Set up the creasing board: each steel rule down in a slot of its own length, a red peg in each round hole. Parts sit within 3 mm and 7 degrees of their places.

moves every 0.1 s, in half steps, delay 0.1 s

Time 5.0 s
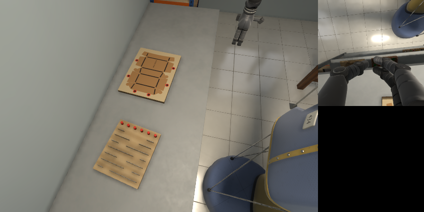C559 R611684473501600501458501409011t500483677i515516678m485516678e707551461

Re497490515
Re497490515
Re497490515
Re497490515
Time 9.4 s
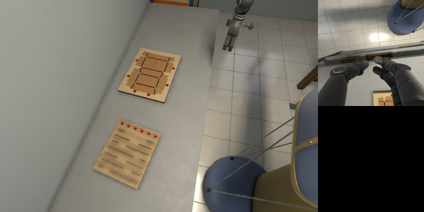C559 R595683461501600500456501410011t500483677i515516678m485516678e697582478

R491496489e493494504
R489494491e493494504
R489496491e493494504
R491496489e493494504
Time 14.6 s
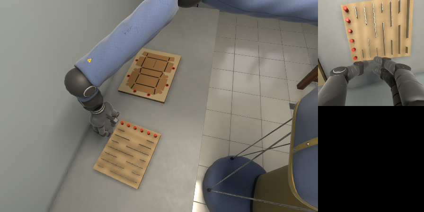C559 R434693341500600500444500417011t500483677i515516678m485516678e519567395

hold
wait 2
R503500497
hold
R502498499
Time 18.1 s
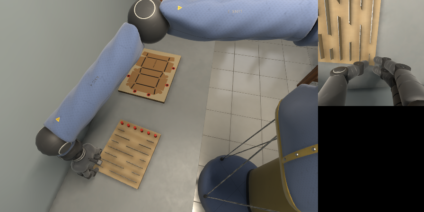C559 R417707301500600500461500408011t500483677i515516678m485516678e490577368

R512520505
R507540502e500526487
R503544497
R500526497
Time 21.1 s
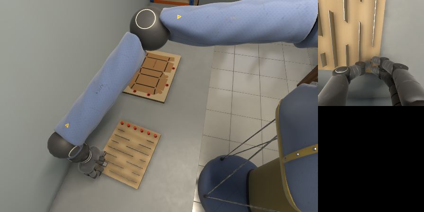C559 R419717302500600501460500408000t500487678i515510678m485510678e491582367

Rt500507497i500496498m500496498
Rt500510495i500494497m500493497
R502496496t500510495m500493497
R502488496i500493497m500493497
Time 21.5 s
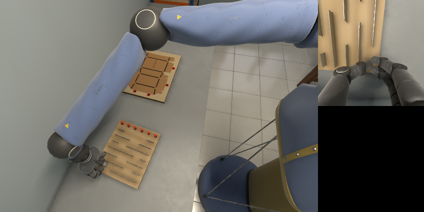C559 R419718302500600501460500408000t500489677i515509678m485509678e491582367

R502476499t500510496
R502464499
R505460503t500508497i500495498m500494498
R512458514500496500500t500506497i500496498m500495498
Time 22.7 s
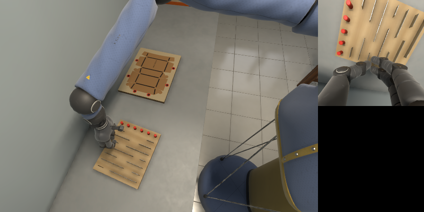C559 R436704336496600500492500400000t500489676i515509678m485509678e503564410

R560498614501470502500e554480595
R561498616500470500500e560478593
R561498616500468500500
R561496616500468500500
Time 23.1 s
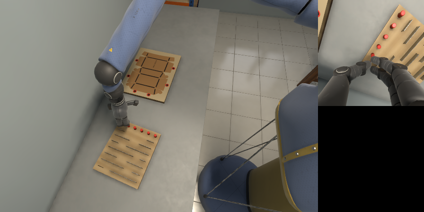C559 R450704362495600499516500401000t500489676i515509677m485508677e518558433

R563498615500468500500e575484586
R560498614501468502500e580480582
R560496614501468502500e583488579
R560496614498468501500e590488579
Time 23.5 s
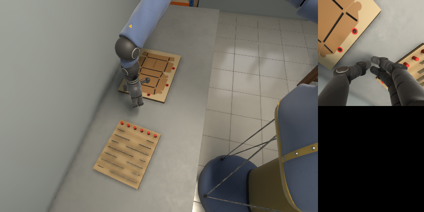C559 R464704388494600498540500408000t500489676i515509677m485508677e536553452

R560498614498468501500e593488573
R561498616500468500500e594494568
R560496614500470500500e594496562
R558496616500470500500e595496556
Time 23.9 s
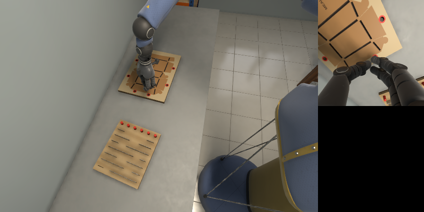C559 R477704415494600495561500421000t500489676i515509677m485508677e558551468

R560498614500468500500e591498549
R560496614500468503500e591496543
R558498613500468503500e597518544
R557500609500468500500e604552546
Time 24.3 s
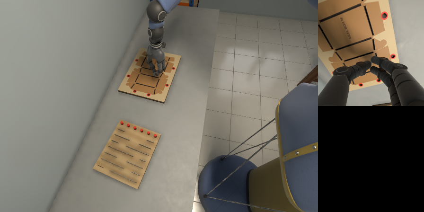C559 R491704441493599492579500438000t500489676i515509677m485508677e580551479

R555502605500470500500e602572540
R551504601498472501500e595564532
R545504588498476501500e571554519
R537504568500480500500e550540513
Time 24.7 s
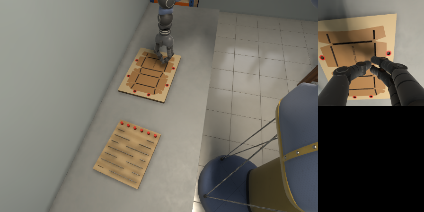C559 R503705465495599489591500458000t500489676i515509677m485508677e602565486

R527504548502486499500
R516500531503490500500e515516506
R509500516t500506498i500495498m500496498e508516504
R505500506500498500500
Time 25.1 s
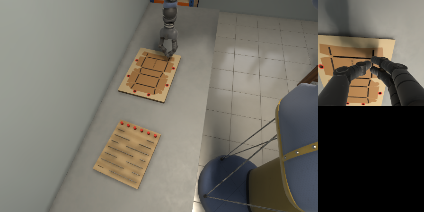C559 R508706475496599489594500467000t500489676i515509677m485508677e607569487

hold
hold
hold
hold
hold
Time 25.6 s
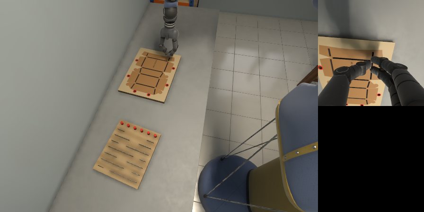C559 R508706476496599488595500468000t500489677i515509677m485509677e607569487

R500494497
hold
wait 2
R507502502
R513510502500502500500
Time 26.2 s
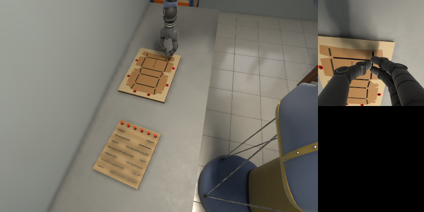C559 R509707476496599488595500467000t500489677i515509677m485509677e608569487

R514514504
R513514502501502502500
R508508501
hold
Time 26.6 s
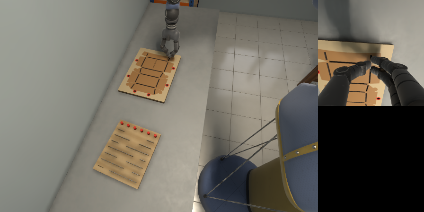C559 R511710477496599489594500466000t500489677i515509677m485509677e609570488

hold
R500506497
R500516497
R500516497
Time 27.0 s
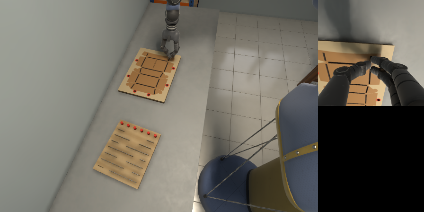C559 R511712477496599489594500466000t500489677i515509677m485509677e608571487

R500510497
R502504499
R502500499500500500500
R503498500
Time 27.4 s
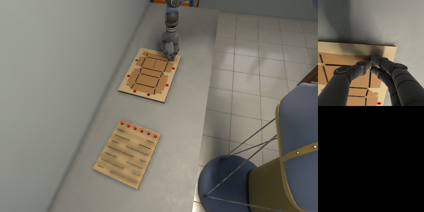C559 R511714477496599489594500466000t500489677i515509677m485509677e607572487

R503498500
R502500496506500498500
R499502493512500495500
R498504491516500494500
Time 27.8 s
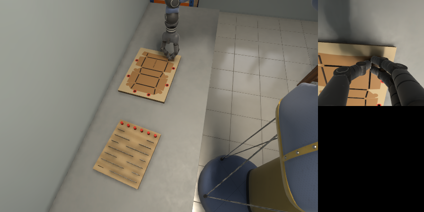C559 R511715477497600493594500466000t500489677i515509677m485509678e605572487

R501504492516500494500
R500502494
hold
hold
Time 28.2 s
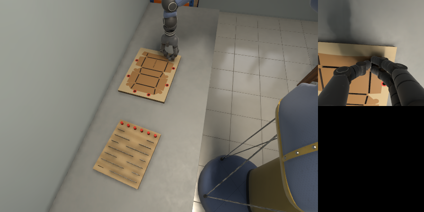C559 R511716477500600500594500466000t500489677i515509677m485509678e602572486

hold
Rt500503499i500497499m500497499
R500494497t500501500i500499500m500499500
Rt500498500i500502500m500502500
R503492497t500497500i500503500m500503500
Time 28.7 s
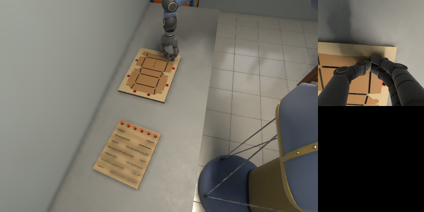C559 R510716477500600500594500466000t500488677i515509678m485510678e601572486

R503488497t500496500i500504500m500504500
R502482499t500496500i500505500m500504500
R502474499
R500468494m500502500
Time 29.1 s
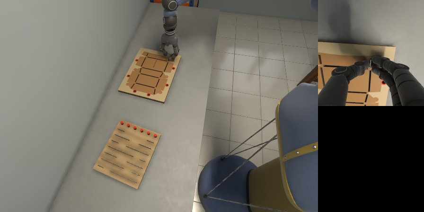C559 R511713477500600500594500466007t500484677i515514678m485514678e603571486

R498466486500498500500e499486498
R497466474502494499500m500501500
R491470452502488499500
R486476431500484500500
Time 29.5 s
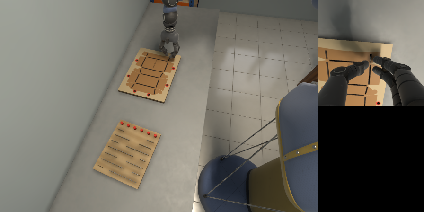C559 R510707473500600500595500469010t500483677i515515678m485515678e602568486

R480482405500476500500
R475490383500470500500e437492485
R472494374500470500500
R472494374500470500500
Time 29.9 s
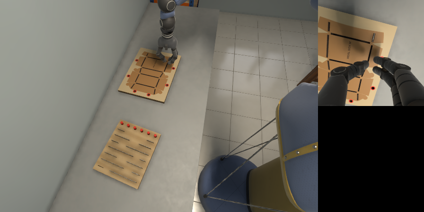C559 R504704450500600500599500488010t500483677i515515678m485516678e590566483

R475498374499468498500
R474498376499468498500e413496468
R475498374500468500500e412498464
R475496374500470500500e410500458
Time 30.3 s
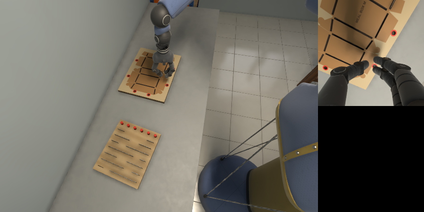C559 R498704423500600501599500513010t500483677i515515678m485516678e571566476

R474496376500470500500e408502452
R472496374498468501500e409502448
R475500374497468500500e409508441
R474496376499468498500e409506435
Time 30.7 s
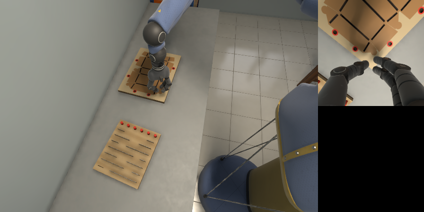C559 R491704395500600501593500536010t500483677i515515678m485516678e549566464

R474496376500470500500e409506433
R474496373500470500500e413506427
R472494374498468501500e416502422
R477500376500468500500e420512418
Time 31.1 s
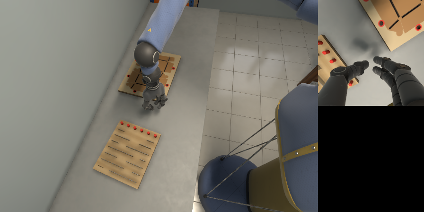C559 R485704367500600501582499558010t500483677i515515678m485516678e528566446

R474496376500470500500e422508411
R474500376500470500500e426506406
R471498375498468501500e432504403
R472504377498468501500
